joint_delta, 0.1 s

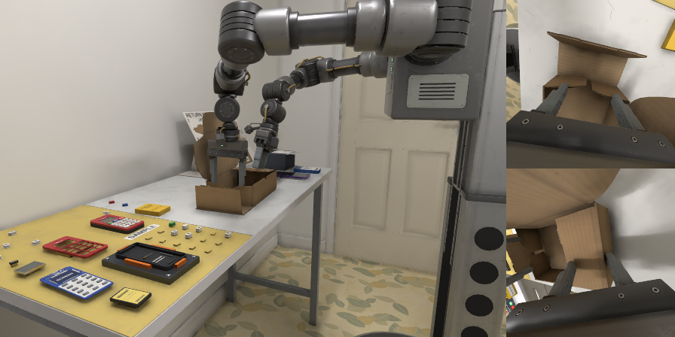R joints 87 27 -109 101 -46 -7 -18, 534 -86 82, 14 39 -91, 1 -92 -39, 56. L joints 92 12 -113 81 -67 4 67, 563 122 78, 2 0 -100, 100 -6 2, 79. Torso joints 784. Base. Camera 186 1013 308, 31 -93 -20, -95 -32 0

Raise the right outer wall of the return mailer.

R499497498496499498497499 L488496492481506505486501 T499 B500500500
